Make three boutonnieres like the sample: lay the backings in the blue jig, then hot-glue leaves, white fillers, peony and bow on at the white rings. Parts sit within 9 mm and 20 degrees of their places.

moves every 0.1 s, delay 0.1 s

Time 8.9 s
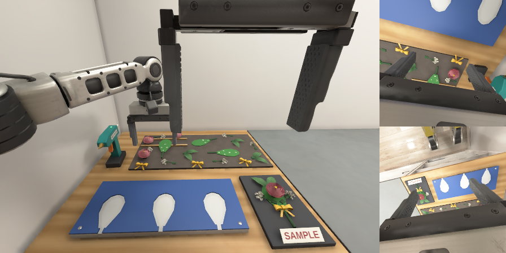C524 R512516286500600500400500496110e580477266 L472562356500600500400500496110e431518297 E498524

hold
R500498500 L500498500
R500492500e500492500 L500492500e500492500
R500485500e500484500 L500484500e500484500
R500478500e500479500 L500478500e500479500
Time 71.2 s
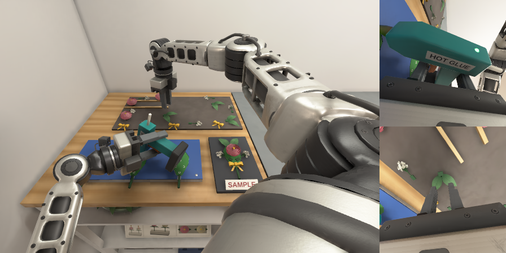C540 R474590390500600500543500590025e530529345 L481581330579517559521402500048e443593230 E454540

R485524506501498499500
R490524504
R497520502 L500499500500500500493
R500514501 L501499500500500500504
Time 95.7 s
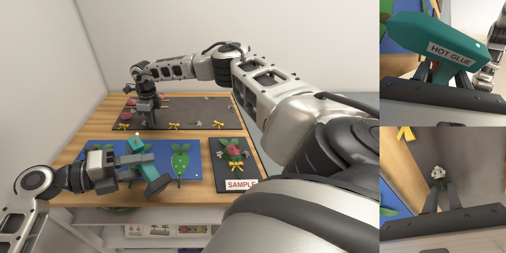C540 R461603375500600500511500599022e523531344 L477581310592517535521402495047e426590221 E454540

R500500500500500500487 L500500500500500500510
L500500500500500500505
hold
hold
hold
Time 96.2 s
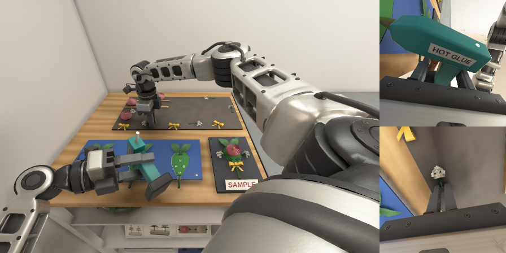C540 R461603375500600500511500599010e523531344 L477581310592517535521402495052e426590221 E454540

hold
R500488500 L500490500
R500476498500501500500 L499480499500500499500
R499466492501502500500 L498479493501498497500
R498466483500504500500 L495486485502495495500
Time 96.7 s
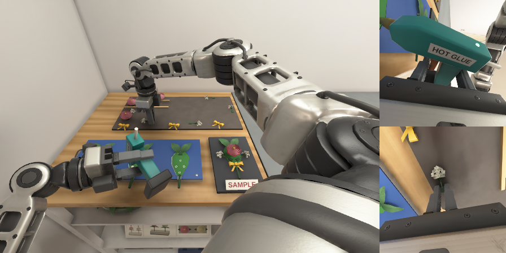C540 R461598375500600500511500599010e524529344 L477577310592517535520402494052e425590222 E454540

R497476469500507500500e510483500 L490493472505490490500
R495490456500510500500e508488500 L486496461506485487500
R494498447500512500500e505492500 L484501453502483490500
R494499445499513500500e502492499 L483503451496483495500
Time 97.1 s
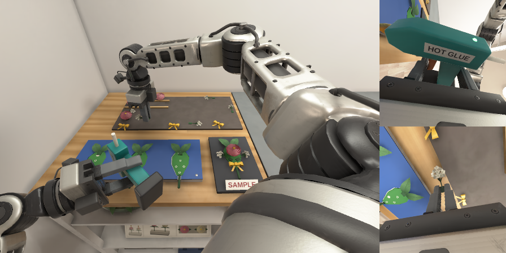C540 R459589363500600501521499598010e528523344 L473573299587503549509401491053e427597205 E454540

R494500444499513500500e498494499 L483505451490484501500
R493500444499513500500e492494498 L485505455486485505500
R493501446500512500500e489495498 L489504466488489505500
R494501451500512500500e486495497 L493503479492494504500
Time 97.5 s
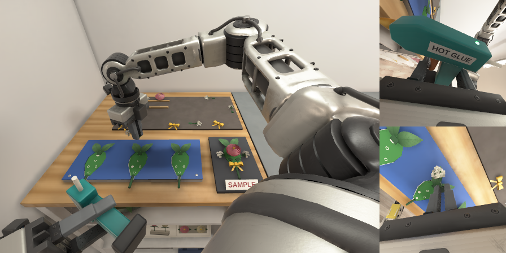C540 R457588339500600500539500592010e528520343 L466575279573510568509401505053e426596174 E454540

R496500463499509500500 L497501491496497502500
R497500477499506500500
R499500489
hold
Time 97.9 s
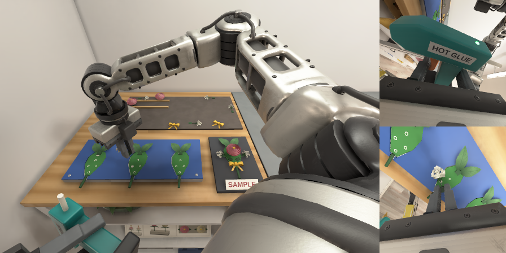C540 R455588323500600500550500586010e523518342 L464576273568518571512402513053e425593167 E454540

hold
hold
R500505500
R499511501500501500500
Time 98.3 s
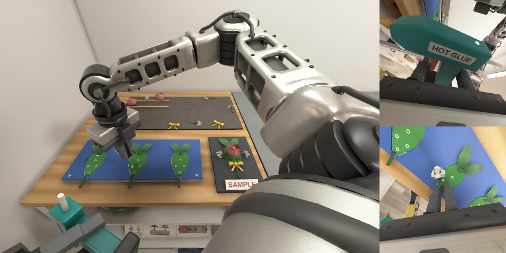C540 R455589322500600500551500586010e523518342 L464576273568517571512402513053e425593167 E454540

R499518501
R500521501499501500500
R501521500
R500517500
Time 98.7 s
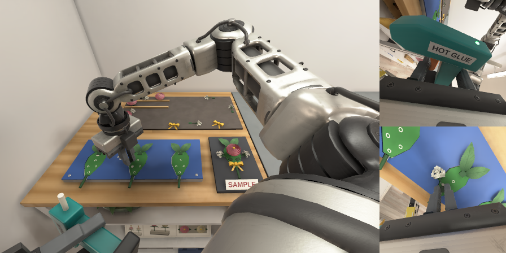C540 R455597322500600499552501585010e522522343 L464576273568517571512402513053e425593167 E454540

R500512500
R500508500
R500504500
R500501500501500500507
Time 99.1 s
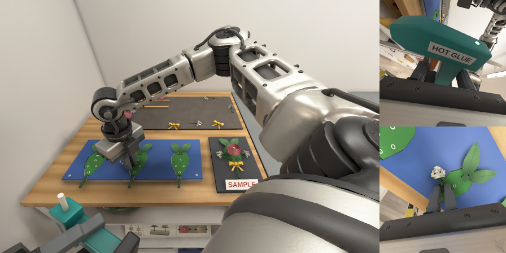C540 R455601322500600499552501585010e521524343 L464576273568517571512402513053e425593167 E454540

hold
R500501500500500500500
hold
hold
hold
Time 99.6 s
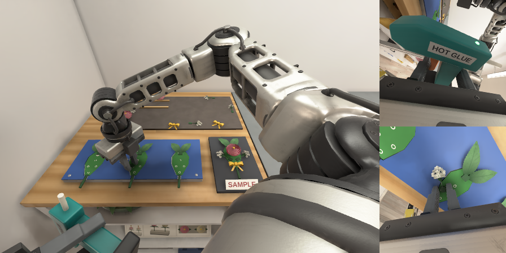C540 R455601322500600500552500585017e521524343 L464576273568517571512402513053e425593167 E454540

R500489500 L499493500
R501478501 L500487501
R505471507500499500500 L507488505500502500500
R512472514500497500500 L517494512500504500500
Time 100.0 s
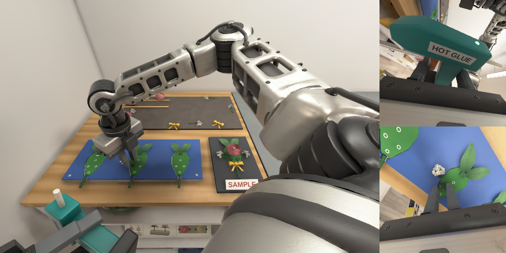C540 R456593323500600500552500586017e523521343 L465572274569517570512402513053e423593170 E454540

R523482527500494500500 L531498524500508500500
R531493538500491500505e539499503 L542499533501511500500
R537500545500490500500e541501501 L549499538501512500500
R538501546500489500500 L551500539500512500500
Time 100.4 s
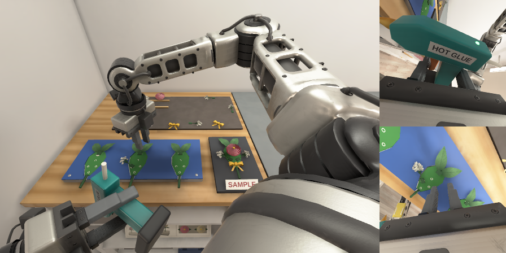C540 R465589335500600500543500590022e534520344 L479572284577517562513401511053e424597185 E454540

R539500547500489500500 L551500539500512500500e522500563
R539501547500489500500 L551499539500513500500e525495561
R539501547501489500500 L550499539500513500500
R539501547501489499500 L547501537500512500500
